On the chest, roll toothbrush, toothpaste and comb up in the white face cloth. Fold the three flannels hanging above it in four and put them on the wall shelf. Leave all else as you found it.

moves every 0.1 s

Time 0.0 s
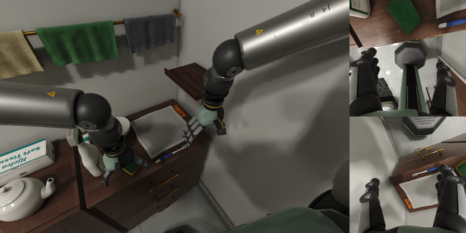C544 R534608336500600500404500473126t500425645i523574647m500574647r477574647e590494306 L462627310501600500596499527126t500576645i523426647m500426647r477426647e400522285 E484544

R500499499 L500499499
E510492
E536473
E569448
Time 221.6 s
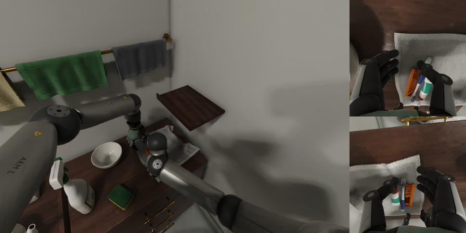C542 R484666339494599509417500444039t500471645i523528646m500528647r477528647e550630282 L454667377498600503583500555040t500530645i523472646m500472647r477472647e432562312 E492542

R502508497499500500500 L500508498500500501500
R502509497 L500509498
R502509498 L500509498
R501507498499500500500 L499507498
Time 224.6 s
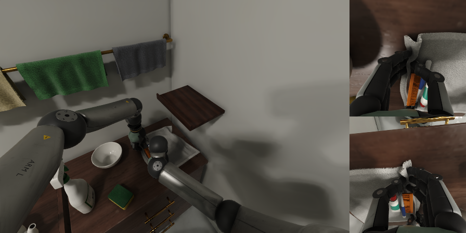C542 R484671338494600507417498444004t500488646i523508646m500509648r477501647e548632279 L454672378497600503583500555005t500515645i523498647m500492647r477494647e434566312 E492542

Ri500496500 Lr500505500
Ri500496500 Lr500505500
Ri500496500 Li500502499r500500499
Ri500495500 Lt500493497i500504498m500504498r500502499
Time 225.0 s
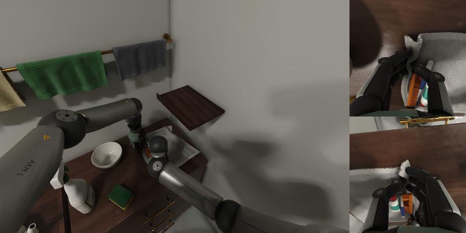C542 R484671338494600506417498444004t500487646i523505646m500509648r477501647e548632279 L454672378498600503583500555005t500515645i523499647m500492647r477496646e434566312 E492542

Lt500487495i500507497m500507497r500504498
Rt500506497i500499499m500495498r500497498 Lt500484493i500508496m500509496r500507497
Rt500512495i500497498m500492497r500494497
Rt500517492i500495497m500490496r500492496
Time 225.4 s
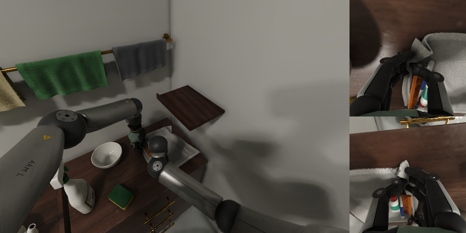C542 R484671338494600506417498444003t500488645i523503646m500509648r477499646e548632279 L454672378498600503583500555002t500512644i523505644m500492646r477499645e434566312 E492542

Rt500517492i500494498m500489496 Lm500509497
Ri500495498r500494497
hold
hold
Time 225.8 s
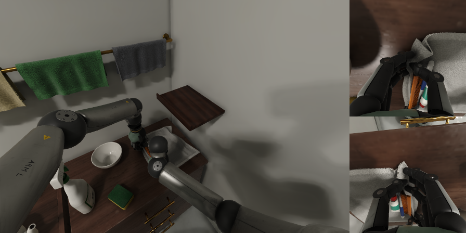C542 R484671338494600507417498444002t500489645i523499644m500509648r477497645e548632279 L454672378498600503583500555002t500512644i523505644m500492646r477499645e434566312 E492542

hold
hold
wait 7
R500500497 L498500498499500501500
R498497496 L497497497
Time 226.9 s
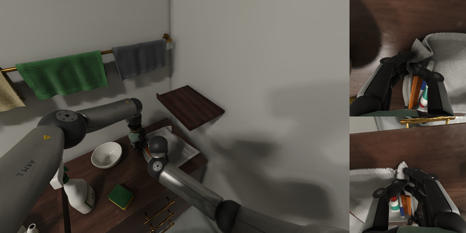C542 R484671338494600507417499444002t500489645i523499644m500509648r477497645e548632279 L454672377497600503583501555002t500512644i523505644m500492646r477500645e435566312 E492542

R496494494 L495494495499499502500
R494493491 L493492493498499503500
R492494489499501501500 L493492492498500504500
R491496489499501502500m500488495 L492494490498500505500
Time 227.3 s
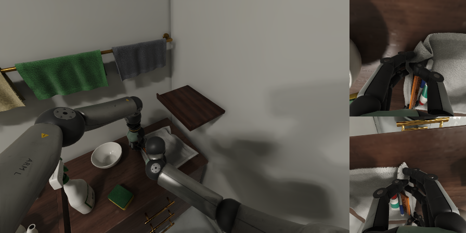C542 R481669335493600506417498444002t500490645i523498644m500509648r477497645e548631280 L452669375493600500583505555002t500512644i523506644m500492647r477500645e434563312 E492542

R491497488499500502500 L491497489498500505500
R491498488500500502500 L491498489498500505500
R491499488500500502500 L491497489498500504500
R492498488499500502500 L492496489499500504500
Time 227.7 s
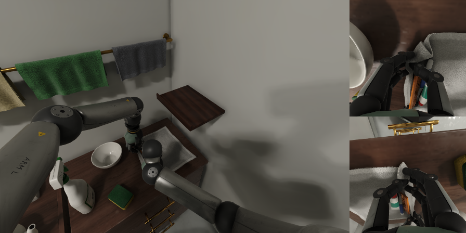C542 R477668330490599505417495444002t500490645i523498644m500509648r477497645e547632278 L448669370487599497583513555002t500511644i523506644m500491647r477500645e433562312 E492542

R494495489499500502500 L495494491499500503500
R496493490e500499503 L498490493
R500490493500500501500e503497507 L501488496
R502487498 L502487499
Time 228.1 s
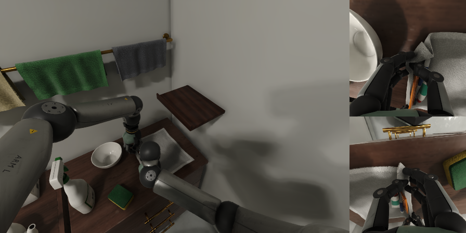C542 R475665326488599505417493444002t500490645i523498644m500509648r477497645e548632279 L447665368484599496582515555002t500511644i523506644m500491647r477500645e430559312 E492542

R505487501501500501500 L504488502501499499500
R507489503e505500502 L506491503502499498500
R507492503e503501498 L505493503
R506495502e501502497 L504495502501500499500
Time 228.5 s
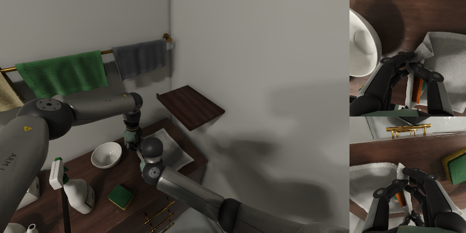C542 R477661328487599506417493444002t500490645i523498644m500509648r477497645e550632280 L449662369486599497582513555002t500511644i523506644m500491647r477500645e430557312 E492542

R504497501501501500500 L503497501
hold
R501500499500500500500
hold
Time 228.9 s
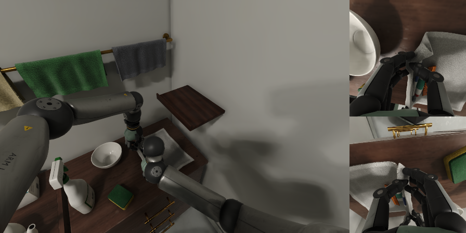C542 R478660328487599506417493445002t500490645i523498644m500509648r477497645e550632279 L450661370487599498582512555002t500511644i523506644m500491647r477500645e430557312 E492542

R500499498
R500499498
hold
hold
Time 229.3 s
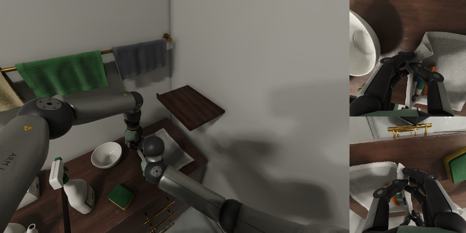C542 R478660328487599506417493445002t500490645i523498644m500509648r477497645e550632279 L450661370487599498582512555002t500511644i523506644m500491647r477500645e430557312 E492542

R503498500500500501500 L502498501
R506497502 L505496503
R510497504500500502500 L508495504
R513497506500500503500 L511495506
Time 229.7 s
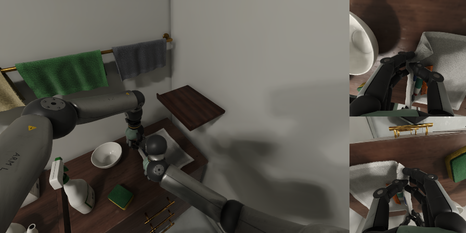C542 R480659330485599506417491445002t500490645i523498644m500510648r477497645e552632279 L452660371487599498582512555002t500511644i523506644m500491647r477500645e433557312 E492542

R514498507 L513497508
R515501508500500502500 L513500508
R515504508 L513502508
R513506507500501501500 L512504508
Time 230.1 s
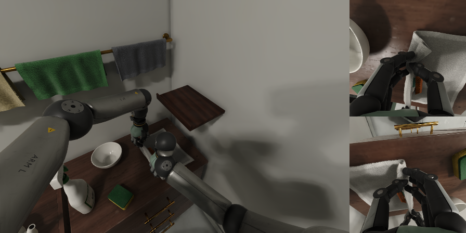C542 R486660333482598506418488444002t500490645i523498644m500510648r477497645e553634276 L457660375487599497582512555002t500511644i523506644m500491647r477500645e442559313 E492542

R512508506500501501500 L511506507
R510510504500500501500 L509508505
R508509503500500501500 L507507504
R505507501 L504504502
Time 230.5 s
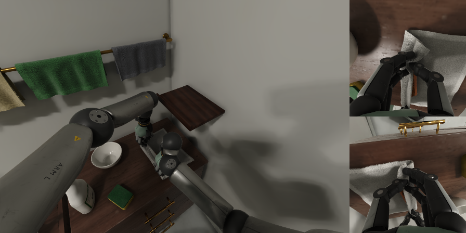C542 R490663336480598506418486445002t500490645i523498644m500510648r477497645e553635272 L461664378487599497582512555002t500511644i523506644m500491647r477500645e454565312 E492542

R503504500 L501502500
R501502499
hold
R500501498499500500500
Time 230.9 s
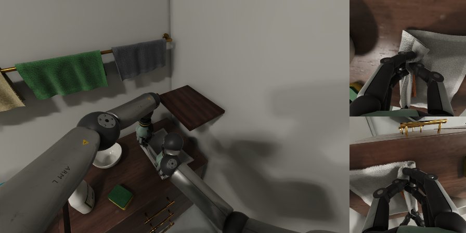C542 R490664337480598506418486445002t500490645i523498644m500510648r477497645e552635272 L462665378487599498582512555002t500511644i523506644m500491647r477500645e456567311 E492542

hold
hold
hold
hold
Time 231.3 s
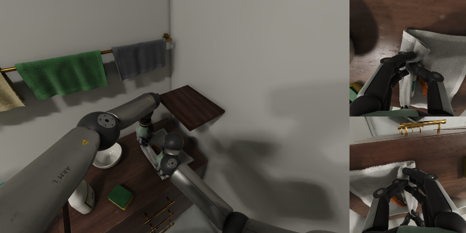C542 R490664337479598505418486445002t500490645i523498644m500510648r477497645e552635271 L462665378487599498582512555002t500511644i523506644m500491647r477500645e456567311 E492542

hold
hold
R498496497501500499500 L496496496
R495493495 L494494495
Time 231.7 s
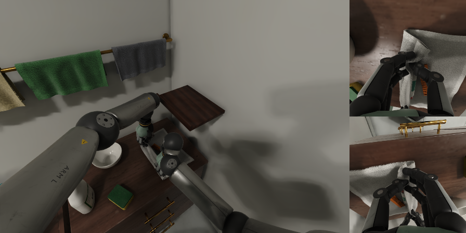C542 R490664336480598506418486445002t500490645i523498644m500510648r477497645e552635272 L462664378487599498582512555002t500511644i523506644m500491647r477500645e454566311 E492542

R491492493501500498500 L491492493
R488492490501500497500e502494513 L489491491
R486494489501500497500 L486492489500500500500
R484497489500500497500 L485495489
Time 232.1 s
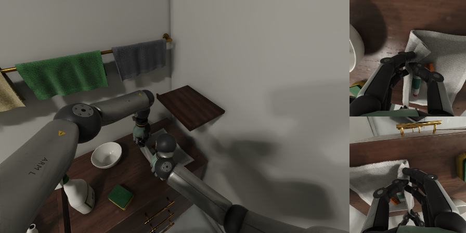C542 R485661333484598507417490444002t500490645i523498644m500510648r477497645e553634276 L458662375487599498583512555002t500511644i523506644m500491647r477500645e443561313 E492542

R483499488499500497500 L485497489500500501500
R483499487499500497500 L485499488499500501500
R484503487499500497500 L486501489499500501500
R486508489 L487504490499500501500
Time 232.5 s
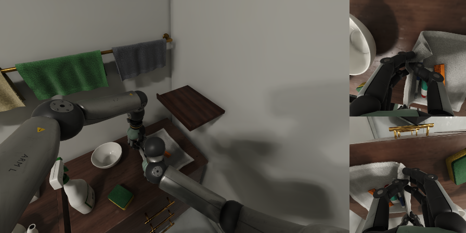C542 R478662328488599506417494445002t500490645i523498644m500510648r477497645e550632279 L451662371485599497582514555002t500511644i523506644m500491647r477500645e435558312 E492542

R488511491500500499500 L488507491499500501500
R491513492 L491509492
R494512494 L494508495
R497510496 L496507497
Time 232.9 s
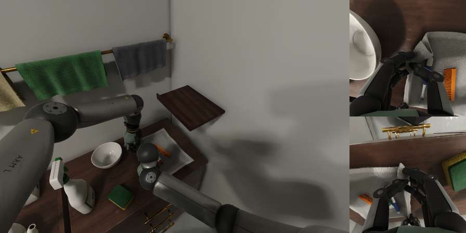C542 R474667326489599506417495444002t500490645i523498644m500510648r477497645e547633276 L447665369484599496582515555002t500511644i523506644m500491647r477500645e431560312 E492542

hold
R501501498 L500500498
hold
hold
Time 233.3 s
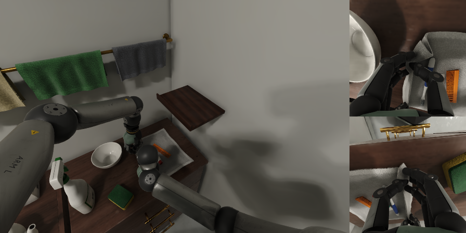C542 R473668325489599506417494444002t500490645i523498644m500510648r477497645e546633275 L447667368484599496582515555002t500511644i523506644m500491647r477500645e431561312 E492542

hold
Rm500489495r500496498
Rt500507496i500506501m500495497r500504500
Rt500493499i500518503m500507499r500516502
Rt500483500i500523503m500515499r500521501
Rt500481500m500516499r500525501
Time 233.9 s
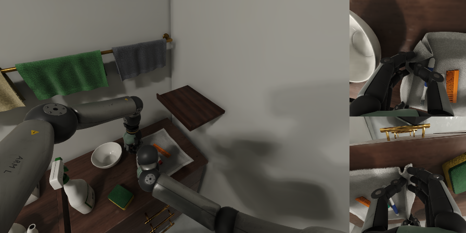C542 R473668325489599506417494444007t500488644i523508646m500513647r477505646e546633275 L447667368484599496582515555002t500511644i523506644m500491647r477500644e431560311 E492542

Rt500486500i500514500m500511499
Rt500493500i500508500m500505500r500510500
Rt500498500
Rr500501500
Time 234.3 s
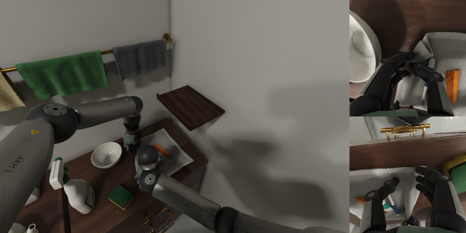C542 R473669325489599506417494444036t500472645i523525647m500526646r477526646e546633275 L447666368484599496582515555002t500511644i523506644m500491647r477502644e431560312 E492542

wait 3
R500498499
R500492500500500499500 L501499499500500499500
R501486502501500498500 L501498499501500497500
R505483510502498498500e502492518 L501497500501500495500
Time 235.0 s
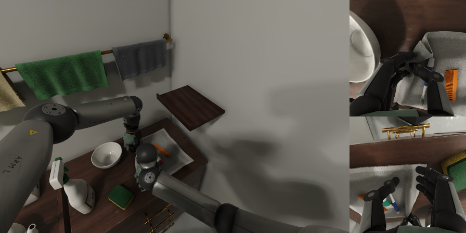C542 R473666326491599507417496445037t500472645i523526647m500526647r477526646e547632277 L447666368486599496583513555002t500511644i523506644m500491647r477502644e429560311 E492542

R508483518503497498500 L501497500501500493500
R511486525503496498500 L501497500501500491500
R514492528503495498500 L502496500501500490500
R514496529503493497500 L502496500501500490500
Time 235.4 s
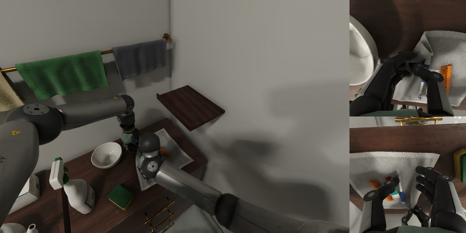C542 R478660336493599511420501439037t500472645i523526647m500526647r477526646e548629283 L448665369499600498584502555002t500511644i523506644m500491647r477502644e422560309 E492542

R514499528502493496500 L503496500502500490500
R514500528502493496500 L502496500502500490500
R514501529502493496500 L502496500501501490500
R515501529502493497500 L502497499501501489500
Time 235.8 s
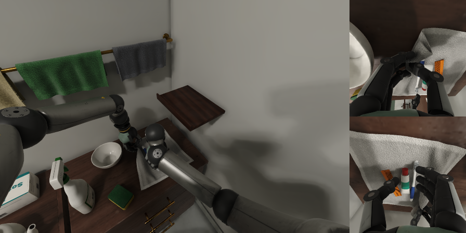C542 R484660350498599513428507431037t500472645i523526647m500526647r477526646e546627286 L449664370514599500583488554002t500511644i523506643m500491647r477502644e413560307 E492542

R515503529501492497500 L503497500502500490500
R514507527500493498500 L502497500501500491500
R511509524498494499500 L502497500501500492500
R509510518497495499500 L502497500501500494500
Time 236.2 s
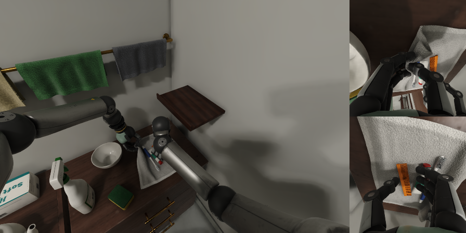C542 R490664362500599511436508424037t500472645i523526647m500526647r477526646e543625288 L450663370528596502581476554002t500511644i523506643m500491647r477502644e407562304 E492542

R506510512497497500500 L501498499501500496500
R503506505499499500500
R502501500 L501498498500500499500
L501498499
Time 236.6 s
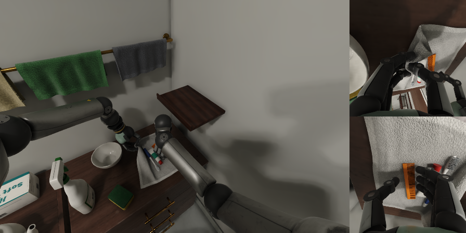C542 R491667365500600508438507422037t500472645i523526647m500526647r477526646e540624289 L450663370531595503580472554002t500511644i523506643m500491647r477502644e405562303 E492542

hold
hold
hold
R500502499
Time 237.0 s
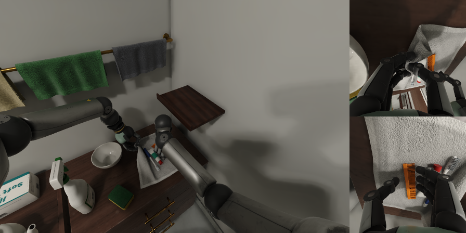C542 R491667365500600509438507422037t500472645i523526647m500526647r477526646e540624289 L450663370531595502580472554002t500511644i523506643m500491647r477502644e405562303 E492542

R499504500499500500500
R499506500
R499507500499500500500
R500507500499501500500
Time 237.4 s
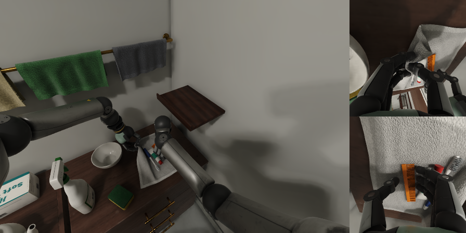C542 R491670366500600507438506422037t500472645i523526647m500526647r477526646e538624288 L450663370531595503580472554002t500511644i523506643m500491647r477502644e406562303 E492542

R499504500499501500500
R500502499
hold
hold
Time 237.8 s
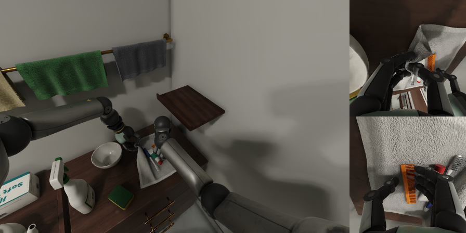C542 R490671366500600506437505422036t500472645i523525646m500526647r477526646e537623289 L450663371531595503580472554002t500511644i523506643m500491647r477502644e405562303 E492542

Rt500501500i500499500m500498500r500499500
Rt500505500i500496500m500495500r500495500
Rt500508500m500492500r500492500
Rt500504500i500496500m500495500r500495500
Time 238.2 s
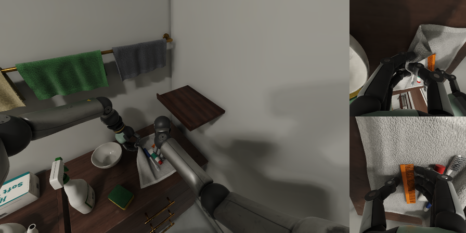C542 R490671366500600506437505422032t500474645i523523646m500524647r477523646e537623289 L450663371531595503580472554002t500511644i523506643m500491647r477502644e406562303 E492542

Rt500504500i500496500m500495500r500495500
Rt500499500i500496500m500495500r500495500
Rr500499500
Ri500496501m500500499r500501500
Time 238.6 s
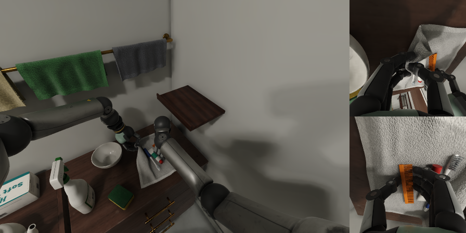C542 R490671366500600506437505422025t500476645i523519646m500518647r477519647e537623289 L450663371531595503580472554002t500511644i523506643m500491647r477502644e406562303 E492542

Rt500504499i500501500m500499499r500498499
Rt500508498i500499499m500497499r500496499
hold
hold
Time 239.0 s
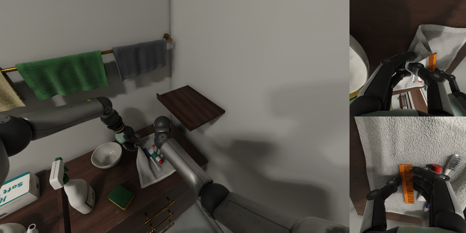C542 R490671366500600506437505422022t500478644i523518646m500518646r477518646e537623289 L450663371531595503580472554002t500511644i523506643m500491647r477502644e406562303 E492542

Rt500505499i500499500
hold
Rt500504499m500497499r500497499
Rt500504499i500498500r500497499
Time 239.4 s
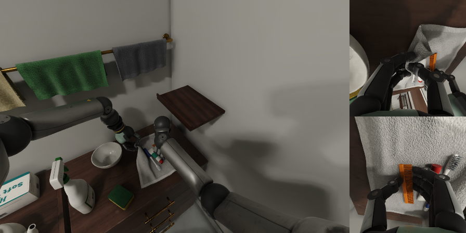C542 R490671366500600506437505422018t500482644i523518646m500517646r477517646e537623289 L450663371531595503580472554002t500511644i523506643m500491647r477502644e406562303 E492542

hold
Ri500498500m500498500r500498500
Rt500502500m500498500r500498500
Rt500498502i500501501m500501501r500501501
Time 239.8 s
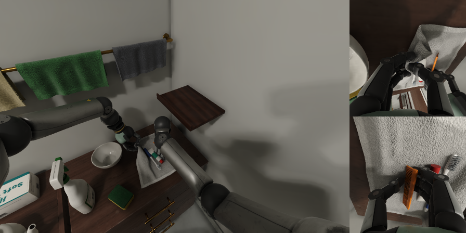C542 R490671366500600506437505422013t500484643i523516646m500515646r477514646e537623289 L450663371531595503580472554002t500511644i523506643m500491647r477502644e406562303 E492542

R501497500501500500500
R500493499502500499500t500501500i500499500m500499500r500499500
R499489498503500498500t500499500i500501500m500501500r500501500
R498486498503501498500t500503499i500499500m500499500r500499500
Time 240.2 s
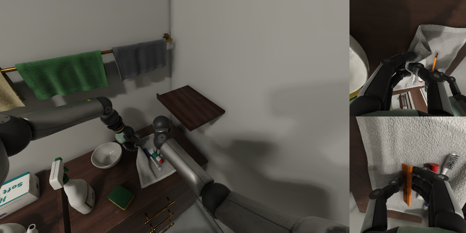C542 R490669366502600508437507422015t500483644i523517646m500516646r477515646e539623289 L450663370531595502580472554002t500511644i523506643m500491647r477502644e406562303 E492542

R494486496503502498500t500499501m500500501r500501501
R490488494502502498500r500501500
R488492493501503499500r500501500e493492507
R487494493501504499500
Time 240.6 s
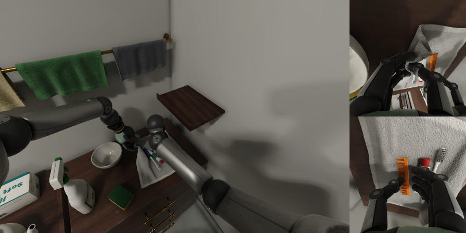C542 R486664364505599511435512425015t500483645i523516646m500516647r477516646e538621292 L450662370531595503580472554002t500511644i523506643m500491647r477502644e405562303 E492542

R486496493501504499500
R486498492501503499500
R486499492501503499500
R486500492500504499500
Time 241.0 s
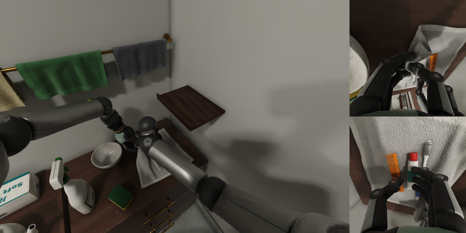C542 R479663361508599513431514429016t500482645i523516646m500516647r477516646e535619292 L450663370531595503580472554002t500511644i523506643m500491647r477502644e406562303 E492542

R487502493500504499500
R489504493500503499500
R493505495
R498505497
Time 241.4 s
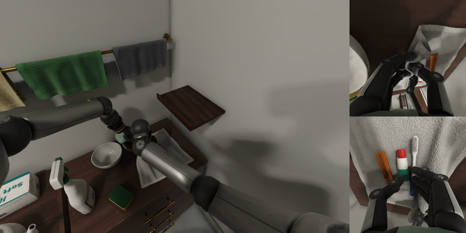C542 R474665359510599512428516432016t500482645i523516646m500516647r477516646e531618292 L450663370531595503580472554002t500511644i523506643m500491647r477502644e406562303 E492542

hold
R501500498
hold
hold
L502499499
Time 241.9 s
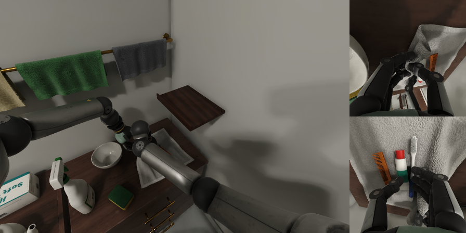C542 R474666358510599512428515432016t500482645i523516646m500516647r477516646e530618291 L450663370531595503580472554002t500511644i523506643m500491647r477502644e406562303 E492542

R505499499 L505499499500501500500 B501500503
R509499500500502500500 L509499500500502500500 B501499508
R513499500500503500500 L513499501500503500500 B502499513
R516499499500503500500 L517499502500503500500 B503499516
